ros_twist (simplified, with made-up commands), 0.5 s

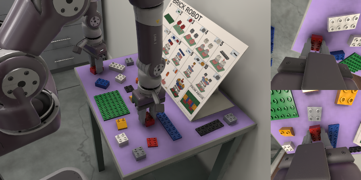R 400 -168 19, 0 0 -100, 99 -12 0, 30. L 388 174 19, 0 0 -100, 17 -99 0, 30. Base. Camera 40 -610 649, 43 61 -67, 83 -56 2

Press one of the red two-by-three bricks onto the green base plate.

right_twist: {linear: {x: -0.052, y: 0.069, z: 0.070}, angular: {x: 0.00, y: 0.01, z: -1.09}}
right_gripper: {position: 0.000}
left_twist: {linear: {x: 0.000, y: 0.000, z: 0.000}, angular: {x: 0.00, y: 0.00, z: 0.00}}
left_gripper: {position: 0.000}
cmd_vel: {linear: {x: 0.000, y: 0.000}, angular: {z: 0.000}}
